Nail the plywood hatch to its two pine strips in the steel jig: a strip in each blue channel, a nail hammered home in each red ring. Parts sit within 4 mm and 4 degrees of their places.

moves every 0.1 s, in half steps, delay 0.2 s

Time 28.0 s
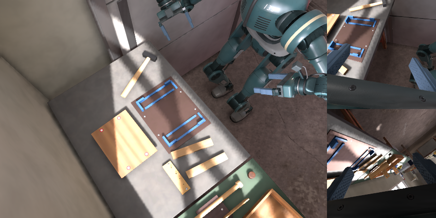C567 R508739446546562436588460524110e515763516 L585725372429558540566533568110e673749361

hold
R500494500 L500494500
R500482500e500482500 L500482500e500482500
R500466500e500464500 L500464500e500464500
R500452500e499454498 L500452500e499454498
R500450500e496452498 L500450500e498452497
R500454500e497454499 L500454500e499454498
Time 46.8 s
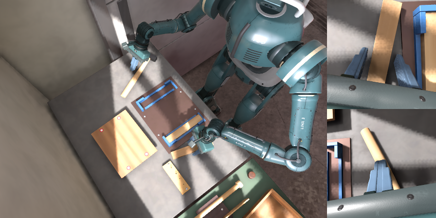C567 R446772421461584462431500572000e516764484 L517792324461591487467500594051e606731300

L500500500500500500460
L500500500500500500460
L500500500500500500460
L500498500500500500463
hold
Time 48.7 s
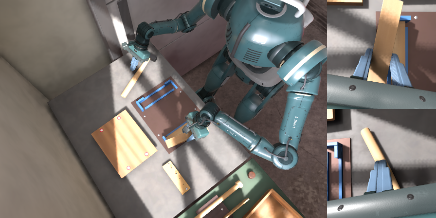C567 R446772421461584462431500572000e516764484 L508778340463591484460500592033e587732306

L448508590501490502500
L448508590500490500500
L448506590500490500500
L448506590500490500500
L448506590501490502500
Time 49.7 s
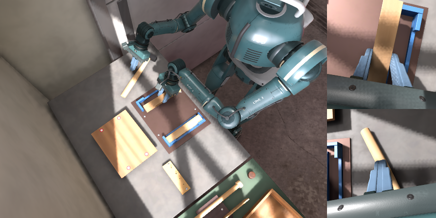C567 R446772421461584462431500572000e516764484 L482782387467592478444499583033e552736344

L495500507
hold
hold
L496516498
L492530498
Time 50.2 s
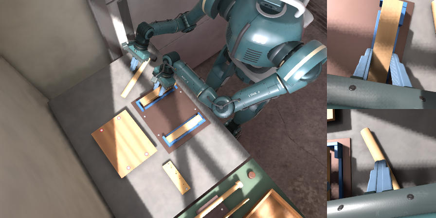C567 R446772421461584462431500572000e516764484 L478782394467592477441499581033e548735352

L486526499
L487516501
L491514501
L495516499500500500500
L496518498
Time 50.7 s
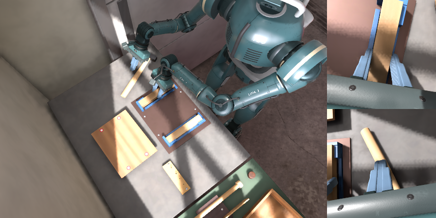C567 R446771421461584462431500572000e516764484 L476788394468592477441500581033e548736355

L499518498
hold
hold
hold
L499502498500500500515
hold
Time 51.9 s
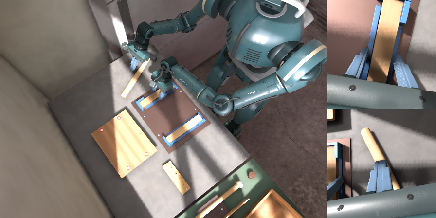C567 R446772421461584462431500572000e516764484 L475791394468592477441499581048e549737355

R476504451 L496430472
R472506444500504500500 L490442443498500501491
R469506439500504500500 L487466417497500502500
R467506436 L486490404497498502494
R466506434502502499500 L484502396499498503500
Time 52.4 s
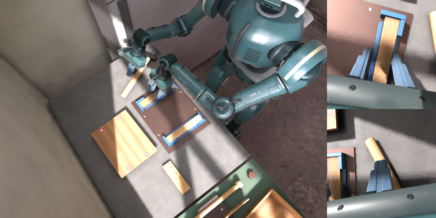C567 R441773410460584464432500574000e509763473 L474777385467591477441499581038e548732346

R467508436501504497500 L486504395499498503495
R467506436 L486504395498498504500
R467506436500504500500 L484504396498500504494
R467506436 L484504396498500504500
R467506436500504500500 L485502393498498504494
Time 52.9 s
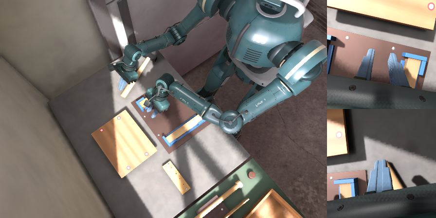C567 R431775392461585465434501575000e501759457 L469778357465590474440499580023e554730332

R468506437502504499500 L484502396498498504500
R468506437 L484504396498498504495
R467508436500502500500 L484504396
R467508438500504500500 L484502396498500504497
R469506442500504500500 L485502398498500504500
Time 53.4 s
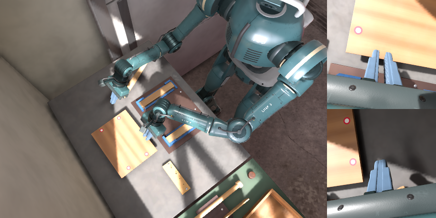C567 R422777375461586467436500577000e495751441 L465779328462588472439499579010e558727324

R473504449 L487502401498498504495
R479502459500502500500 L488500419
R486502471 L490500443
R494502485 L495500471498500501500
hold
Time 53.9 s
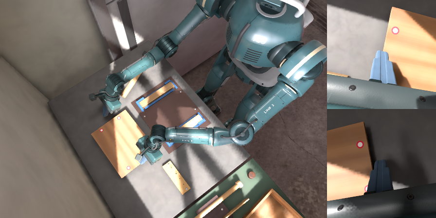C567 R415778361461586469438500579000e491740429 L461779303461587470439499579000e557723323

R500500500
hold
hold
hold
R500520500 L498520501
R502540499 L498538504
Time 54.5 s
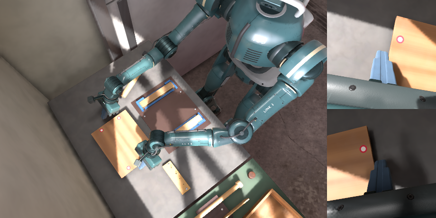C567 R414779360460586469439501579000e491739428 L460779301460587470439499579000e557723323

R506540494502502499500 L495538507
R507526492 L493526508
R507510489500500500500 L492512509
R508504491 L491504512
R505500493
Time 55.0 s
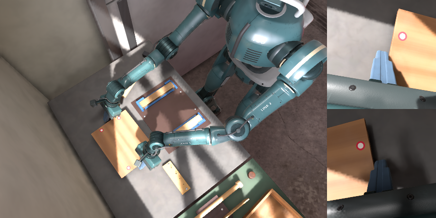C567 R415786359461587470439500579000e492740426 L459787302460587470438499579000e554726328

R504500495
hold
hold
R508480498 L501478509
R516462504 L508460514
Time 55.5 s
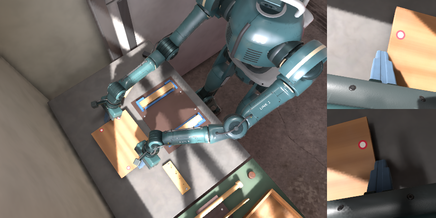C567 R416786358460587470439500579000e492740426 L459787303461587469438500579000e554725328

R539466524 L530466531
R564488544 L555488551501502502500
R579500553499502498500 L571500563
R583502556 L575504565
R584504558 L576504567503504501500
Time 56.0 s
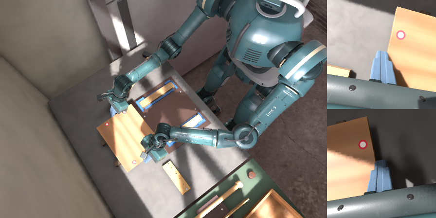C567 R425781365460587470439500580000e496749433 L468782310461586469438500579000e562728320

R585506559 L576504567
R586504557497500499500 L575504565
R586504557 L575506565503502501500
R584504558500500500500 L576506567
R584504558 L576504567
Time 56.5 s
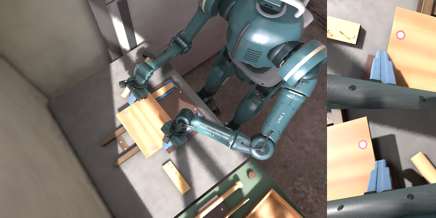C567 R449783383459586471441500581000e512766454 L491783327460586469439500580000e580735311

R583504556499502498500 L574504564503504501500
R578504552 L569504559
R565504541 L557504550
R548502530 L541502539
R529500513 L521500525
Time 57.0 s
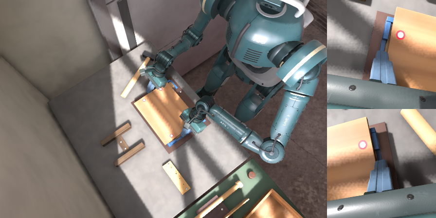C567 R469784397458586472442499582000e527771469 L510785341459586470440500580000e590740309

R513500502
hold
hold
R502500496500498500500 L497506506503502505500
R501504495501498502500 L496514505504502507500
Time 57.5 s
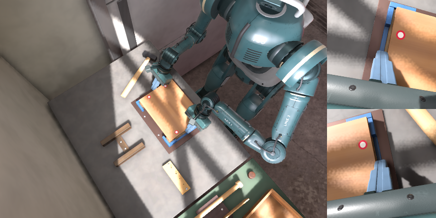C567 R472784400459587472442499582000e529771472 L513785343460587470440500580000e591740309

R505504493499498503500 L498512504
R505502493499498503500 L497506502504500502500
R507500492 L498502501
R507502489 L500498500
R505506488495500496500 L498498501498502501500
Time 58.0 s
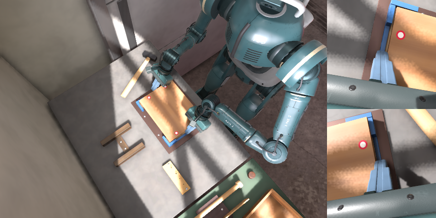C567 R472785399456586473442496581000e530771472 L512788342458586472440497580000e593741309

R502510492 L496498500497502499500
R500510493495498496500 L492500502497500499500
R498508492495498496500 L490500503499500498500
L493500504
hold
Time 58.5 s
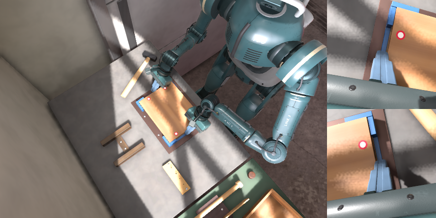C567 R471788398458586472442499582000e530771472 L512788342459586469440500580000e592741310

L495500503501502502500
hold
R501502495 L497500502
R497500502 L501496495
R491494508 L506488487
R489474513 L509466483
R493456516500498500510 L508448482500502500510
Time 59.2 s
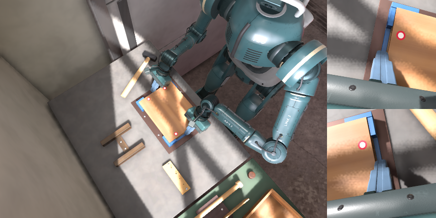C567 R470787399459586471442500581000e529771473 L512787340459586470441500581000e593740308

R490452531504492495508 L503456457500508500506
R486460552508486491517 L499478427500514500504
R484480567513482490500 L495498411500518500500
R487498577516480488521 L494508409500520500503
R487506581517478486500 L494512406500520500500
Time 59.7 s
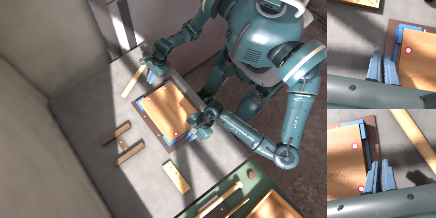C567 R467777410466590472434499575015e522768478 L512779326456586474449500586006e601731301

R484506581515478487513 L494514406499520503503
R484506581515478487500e469458574 L494514406499520503500
R485506582517478486510e461440588 L494514409500520500503
R486506580515478487500e461430588 L495512411500520500500
R487504573514480488505e467428579 L495512415500518500500
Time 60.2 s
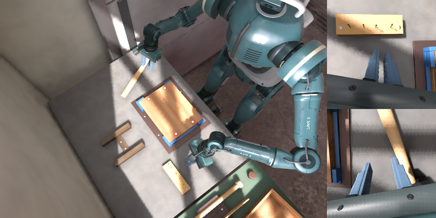C567 R463779432483597480420498560045e515758496 L510782300451585482466500594013e611724297

R490502559513484490500e475436561 L497510430498514501500
R493502543509488492500e481448543 L496506449498510501500
R497502523e491470524 L498504473500506500500
hold
R500500500
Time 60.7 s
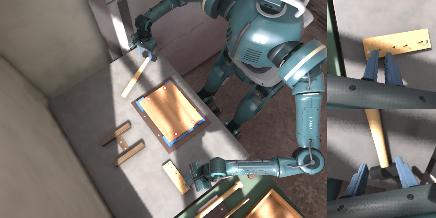C567 R461779446494599488413500549050e509743511 L509784284449585488477500597013e611722296

hold
hold
hold
L501502502
hold
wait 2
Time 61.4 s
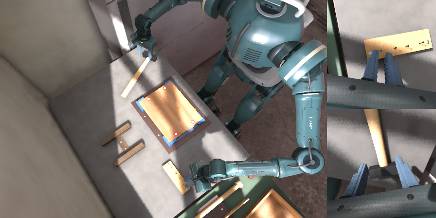C567 R461779446493599488413500549050e509743511 L509785284449585488477500597013e611722296

R500520500500500500496
R499542498500500500491
R499552498
R498550501500500500497
R500546500
R500538500
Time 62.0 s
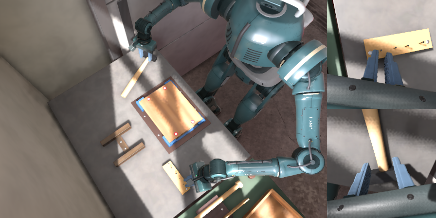C567 R461788446494599488413500549038e511745510 L509785284449585488477500597013e611722296

R500522500
R500508500
hold
R500500500500498500462
hold
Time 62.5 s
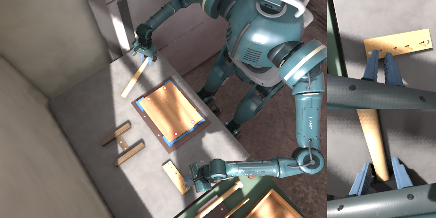C567 R461795446494599488413500549038e513747510 L509785284449585488477500597013e611722296

hold
hold
hold
hold
hold
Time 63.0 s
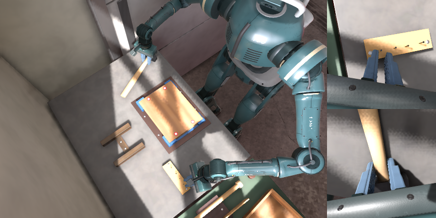C567 R461795446494599488412500548023e513747510 L509785284449585488477500597013e611722296

hold
R500470500
R498440497500498500500
R488430486499480503500
R480442473500460500500
R471464461500444500500
R468486456500436500500
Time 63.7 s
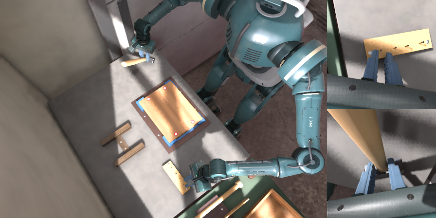C567 R459782443495599487406500534024e506742509 L509785284449585488477500597013e611722296

R466496457498432501500
R465498460498432501500e460502451
R465498463500430500500
R465498463500430500500
R464496465498430501500
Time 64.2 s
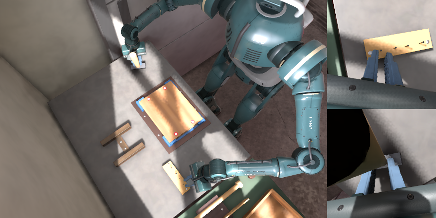C567 R449781432504599487404500472023e493741497 L509785284449585488477500597013e611722296

R463496468498432501500
R461496472500432500500
R459498473500430500500
R456498477498430501500
R456496477498430501500 L501500502
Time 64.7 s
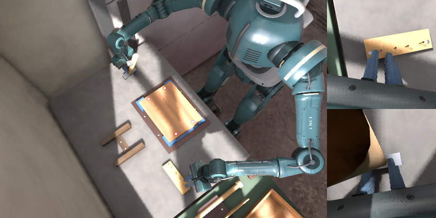C567 R439781423512599492441500419023e483737482 L509785284449585488477500597013e611722296

R452496477498430501500
R448496477500430500500
R447498480501432502500
R451502480499438503500
R464518486498454501500 L500500500
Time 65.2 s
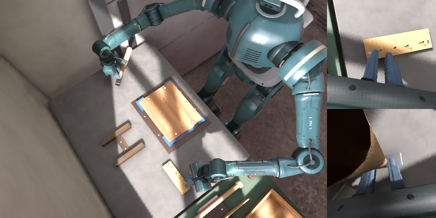C567 R425781418515599500502500400023e475729465 L509785284449585488477500597013e611722296

R480534493500472500500
R492540498
R498550501
R498554501
R500548500500500500515
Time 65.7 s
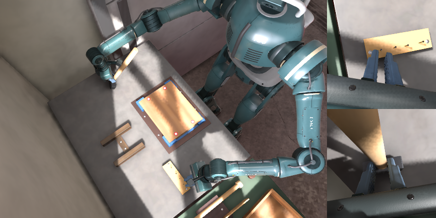C567 R420788415514599503525500403023e475727454 L510785284449585488477500597013e611722296

R502524499
hold
hold
hold
R501500502
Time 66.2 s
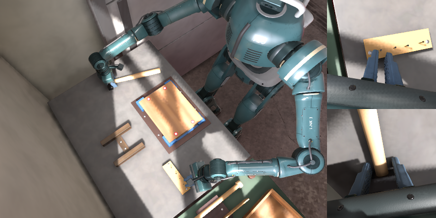C567 R420795415514599503525500403038e475728452 L509785284449585488477500597013e611722296

hold
hold
hold
R500468500
R502438496498504501503
R515438489491526505500
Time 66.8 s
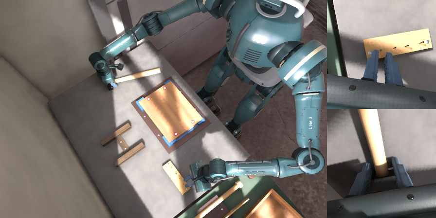C567 R420792415514599503525500403038e475728454 L509785284449585488477500597013e611722296

R530458480483550507506
R536478479479564508500
R537490481478568506505
R539496487479570503500
R539496491479572503505
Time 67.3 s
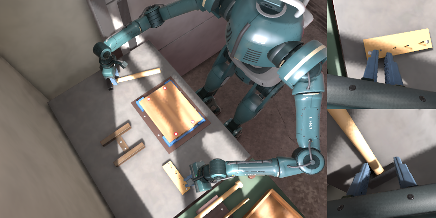C567 R427782411505599485482486403050e479735470 L509785284449585488477500597013e611722296

R537496497478572501500
R537496497477570500505
R536498498476570498500
R534498499476570498500
R532496500473570497500
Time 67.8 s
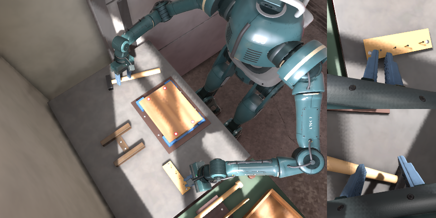C567 R437780410487593467427468439060e490744486 L509785284449585488477500597013e611722296

R531496501472568495500
R530498504469566495500
R527498507466566494500e568542518
R526496513466566494500e578546510
R523498516466566494500e583546503
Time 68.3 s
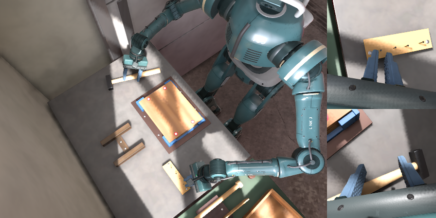C567 R445779411465583457407463504060e505753494 L509785284449585488477500597013e611722296

R524500521465566492500e588546496
R525502527467566491500e594546487
R526504533467566491500e598542478
R528508537469566490500e605536469
R533510541472566488500e605530458
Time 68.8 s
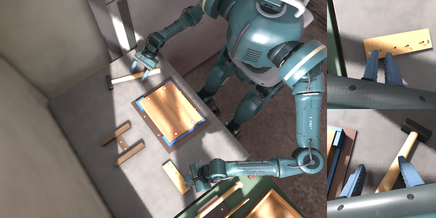C567 R452780417444573461428481567060e530765492 L509785284449585488477500597013e611722296

R536512539475564489500
R535514533480554489500
R529510522485540490500
R516506512493522495500
hold
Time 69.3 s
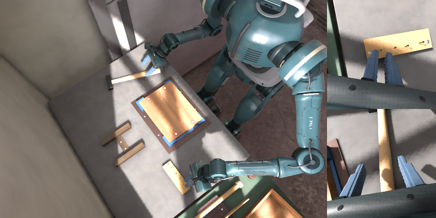C567 R462783427435572478472504596060e554770480 L509785284449585488477500597013e611722296

R500502500
hold
R500504500500498500492 L500502500
R499520498500500500500 L498514497
R496538498500500500485 L495528496
R496544498 L496528498
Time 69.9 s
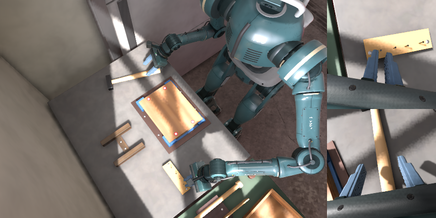C567 R462784427434572479474505597054e556770480 L509785284449585488477500597013e611722296

R496540498498502501500 L497520499
R497524499
L500504500
hold
R500500500500500500479 L500504500500500500487
